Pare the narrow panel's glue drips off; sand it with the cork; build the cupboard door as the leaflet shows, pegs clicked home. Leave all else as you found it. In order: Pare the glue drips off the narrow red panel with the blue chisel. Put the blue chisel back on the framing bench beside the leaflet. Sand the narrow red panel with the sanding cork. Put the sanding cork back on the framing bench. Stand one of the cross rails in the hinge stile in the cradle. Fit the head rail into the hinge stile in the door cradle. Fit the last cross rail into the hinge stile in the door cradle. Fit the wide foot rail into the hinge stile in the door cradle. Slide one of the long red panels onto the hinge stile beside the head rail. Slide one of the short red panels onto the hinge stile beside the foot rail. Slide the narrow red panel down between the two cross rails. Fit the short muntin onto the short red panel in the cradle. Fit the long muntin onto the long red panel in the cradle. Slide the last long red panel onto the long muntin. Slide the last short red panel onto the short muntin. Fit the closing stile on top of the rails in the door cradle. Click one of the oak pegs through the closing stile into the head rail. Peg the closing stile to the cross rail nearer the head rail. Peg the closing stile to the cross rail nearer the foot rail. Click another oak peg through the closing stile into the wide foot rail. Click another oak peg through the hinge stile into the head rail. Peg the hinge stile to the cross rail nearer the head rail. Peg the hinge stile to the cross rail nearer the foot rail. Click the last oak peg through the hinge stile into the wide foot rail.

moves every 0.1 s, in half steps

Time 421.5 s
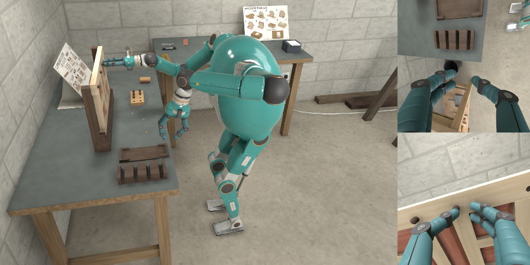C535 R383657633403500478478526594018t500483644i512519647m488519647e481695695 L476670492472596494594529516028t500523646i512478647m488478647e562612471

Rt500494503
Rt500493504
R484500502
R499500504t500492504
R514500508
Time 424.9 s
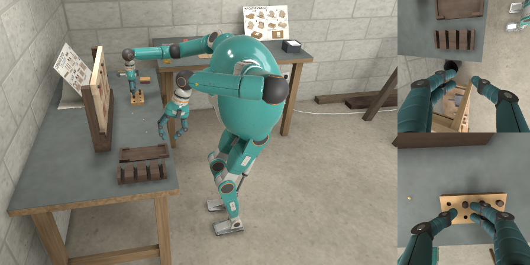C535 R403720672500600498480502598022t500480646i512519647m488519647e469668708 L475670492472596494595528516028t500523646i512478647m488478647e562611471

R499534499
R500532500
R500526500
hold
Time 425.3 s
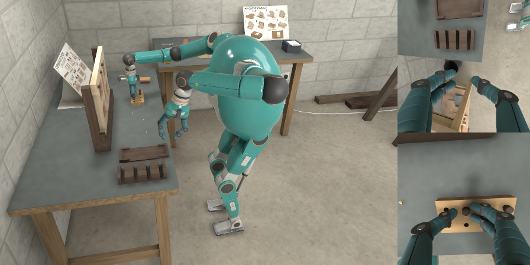C535 R403727672500600497481503598022t500480646i512519647m488519647e470671707 L475670492472596494595528516028t500523646i512478647m488478647e562611471

R500504500
hold
Ri500499500
Rt500505500i500495500m500496500
Rt500506500i500494500m500495500
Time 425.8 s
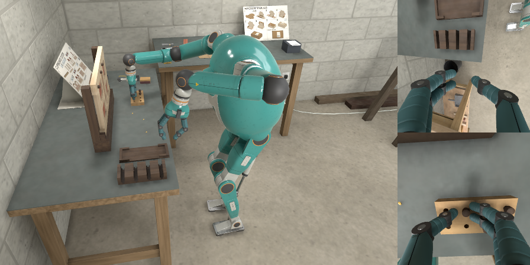C535 R403727672499600497481503598018t500482646i512517647m488517647e470671707 L475670492472596494595528516028t500523646i512478647m488478647e562611471

Rt500506500m500495500 L501500501
Rt500506500i500494500m500495500
R500502500t500506500i500494500m500495500
Rt500506500i500494500m500495500
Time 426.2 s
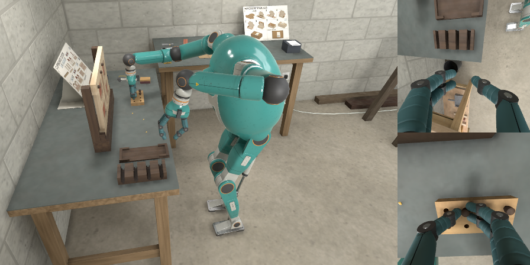C535 R403727672499600497481503598007t500488646i512511647m488512647e470671707 L475670492472596494595528516028t500523646i512478647m488478647e563611471

Rt500502499i500498499m500498499
Rt500505497i500496498m500496498
Rt500508496i500494497m500494497
Rt500509496i500493497m500493497
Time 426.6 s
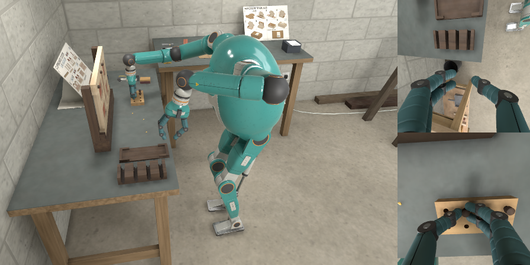C535 R403727672499600497481503598005t500489645i512510647m488512647e470671707 L475671492472596494595528516028t500523646i512478647m488478647e563611471

R501500499
R501484499503498500500
R499466499506498500500e490478502
R496444499503500503500
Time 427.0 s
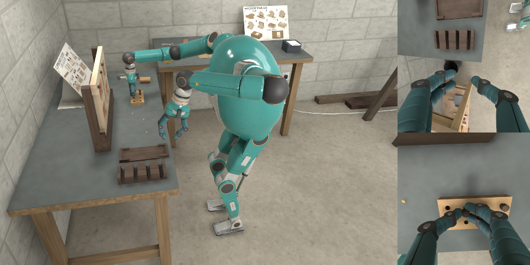C535 R403722672499600500480500598004t500490645i512510646m488512647e469669707 L475670492472596494595528516028t500523646i512478647m488478647e563611471

R494430500499502510500 L500500500
R490430499495504526500
R484436499489508540500
R483438497488508547500
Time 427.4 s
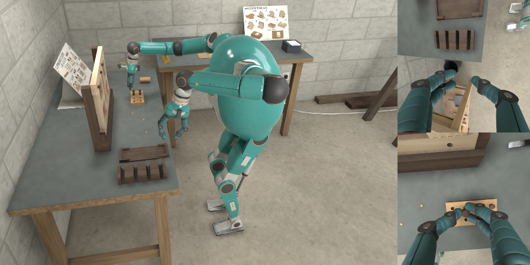C535 R400706671476597495484501599004t500490645i512510646m488512647e473665714 L475670492472596494595528516028t500523646i512478647m488478647e563611471

R482436496488506547500
R479436496487506548500
R479436496485506550500
R479436496484506548500
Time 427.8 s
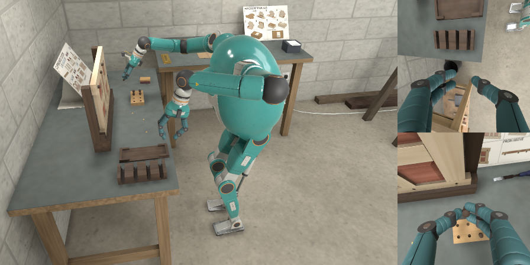C535 R395691671442581488488506599004t500490645i512510646m488512647e482665723 L475670492472596494595528516028t500523646i512478647m488478647e563611471

R479438496484506548500
R479438496484506548500
R479438493484504548500
R477438495482504547500e528532505
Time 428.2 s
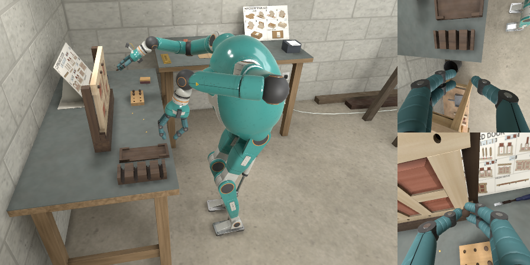C535 R389676670417553483489514598004t500490645i512510646m488512647e489670727 L475670492472596494595528516028t500523646i512478647m488478647e563611471

R477438495481502548500e527542495
R477440495481502548500e524552484
R477440495482502547500
R480450495485502541500
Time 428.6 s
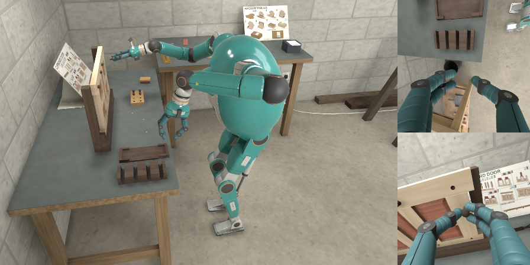C535 R384661669404518480484523596004t500490645i512510646m488512647e494680724 L475670492472596494595528516028t500523646i512478647m488478647e563611471

R483458495486500534500
R487472496490500524500
R491482497495500517500
R496490499
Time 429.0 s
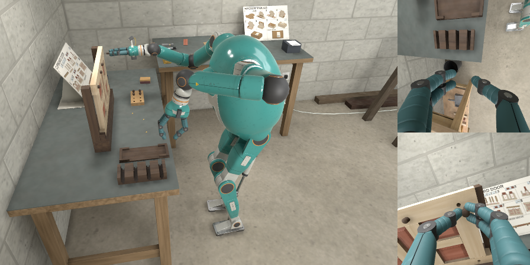C535 R382655669402501479480526595004t500490645i512510646m488512647e495688718 L475670492472596494595528516028t500523646i512478647m488478647e563611471

hold
Rm500492497
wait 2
R498498493499502501500
R496496485
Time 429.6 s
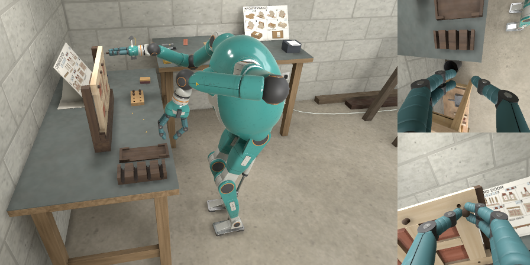C535 R382655669402500480481526595004t500490645i512510646m488511646e494689717 L475670492472596494595528516028t500523646i512478647m488478647e563611471

R495494479
R495494482501500501500
R494500489
R490506493e493498496
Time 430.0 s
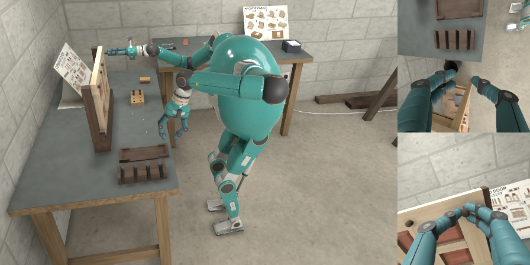C535 R381654665402499480481526595004t500490645i512510646m488511646e492690714 L475670492472596494595528516028t500523646i512478647m488478647e563611471

R489506495
R491504497
R494504497
R494502497
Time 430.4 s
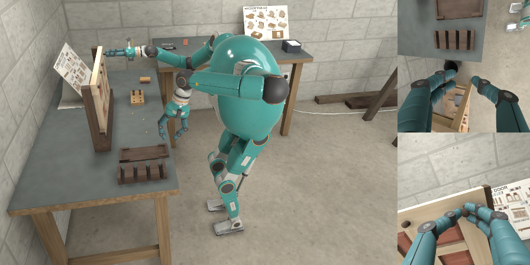C535 R379655664402499480481526595004t500490645i512510646m488511646e491690713 L475670492472596494595528516028t500523646i512478647m488478647e563611471

R493500499
R492498500
R494498500
hold
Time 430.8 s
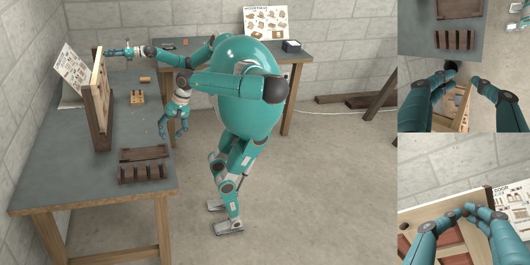C535 R377655664402499480481526595004t500490645i512510646m488511646e489689712 L475670492472596494595528516028t500523646i512478647m488478647e563611471

R500500500
hold
Rt500506498i500496499m500494498
R497500500t500502499i500499499m500498499
R496500499t500499500i500501500m500501500
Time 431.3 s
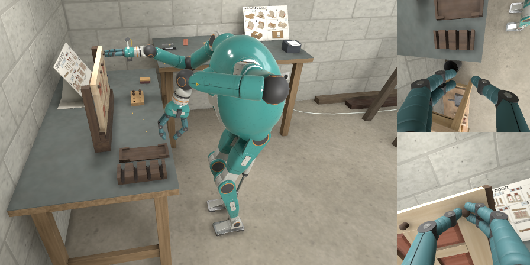C535 R377655664402499480481526595004t500489645i512510647m488512647e489689712 L475670492472596494595528516028t500523646i512478647m488478647e563611471

R496500499t500498500i500502500m500502500
Rt500497500i500503500m500503500
R504502501t500496500i500505500m500504500
R514502503t500494500i500508500m500507500
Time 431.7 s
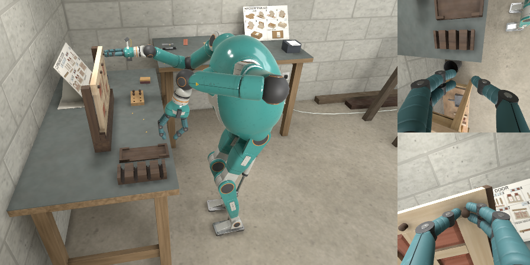C535 R377655664402499480481526595011t500486645i512513646m488515647e489689712 L475670492472596494595528516028t500523646i512478647m488478647e563611471

R523500505t500495500i500506500m500504500
R526500508i500503500
R516504515
R505506521t500499500
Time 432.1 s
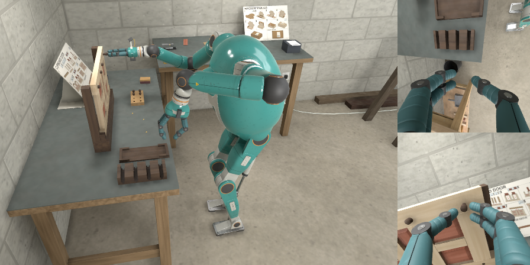C535 R382655666402499480481526595020t500481645i512518646m488519647e493691714 L475670492472596494595528516028t500523646i512478647m488478647e563611471

R498508523e510492518
R495506523e507490518
R490502513e499492507
R486500503
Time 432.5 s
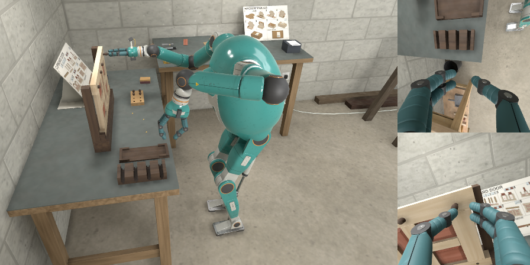C535 R380657670402499480481526595021t500480645i512518646m488519647e495689717 L475670492472596494595528516028t500523646i512478647m488478647e563611471

R483500497
R482502496
R480500495
R480500497
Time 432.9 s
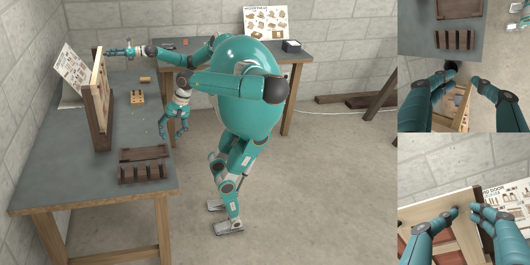C535 R378657669402499480480526595020t500482644i512518646m488519647e492688716 L475670492472596494595528516028t500523646i512478647m488478647e563611471

R477500498
R475500498t500497502
hold
Rt500496503
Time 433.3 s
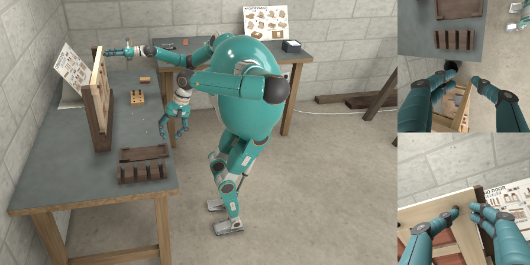C535 R376656669402499479480526594019t500483644i512518646m488519647e491688715 L476670492472596494594529516028t500523646i512478647m488478647e563611471

Rt500495503
hold
R486500500t500494503
R500500503
R518502507t500494503
R538508509501502493500e527496524
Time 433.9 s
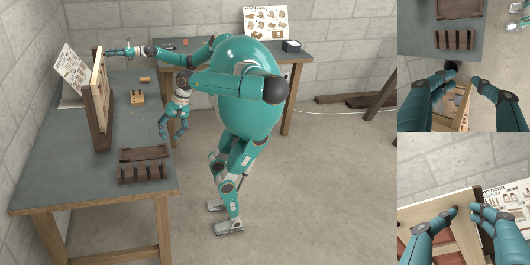C535 R378657670402499480480525595023t500478647i512518646m488519647e493689716 L475670492472596494595528516028t500523646i512478647m488478647e563611471

R551518513505502486500t500501499e532480542
R546532516512500473500t500503498e522458549
R533548515516500460500e506440551
R527556515516498454500e498428545
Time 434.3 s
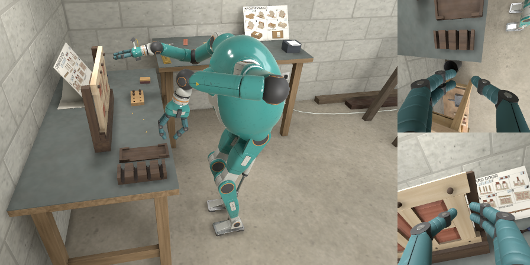C535 R387664673404520481485521597022t500480645i512518646m488519647e498680726 L475670492472596494595528516028t500523646i512478647m488478647e563611471

R530564518518498450500e495428540
R531562519519498452500e489432528
R530564518518496450500
R527562518516496452500
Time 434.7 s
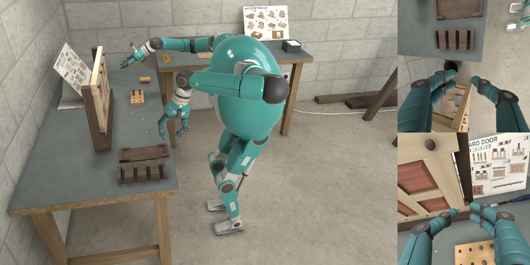C535 R394679676419556484489513599021t500480645i512518646m488519647e496666733 L475670492472596494595528516028t500523646i512478647m488478647e563611471

R529562517516496452500
R529562517515494450500
R527562515515494450500
R527564515515494450500
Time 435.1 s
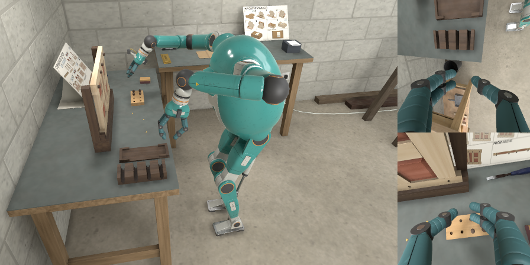C535 R401694679445583489488505599021t500480645i512518646m488519647e490660731 L475670492472596494595528516028t500523646i512478647m488478647e563611471

R527564515513494452500
R527562515513494452500
R526560514512494453500
R521554512509494459500
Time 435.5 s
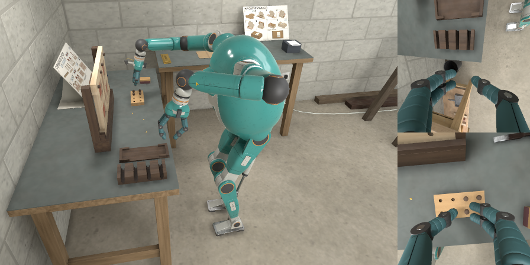C535 R407709682479598495483501599021t500480645i512518646m488519647e482662725 L475670492472596494595528516028t500523646i512478647m488478647e563611471

R517544511508494466500
R513530507507496476500
R509520503504498484500
R504510501
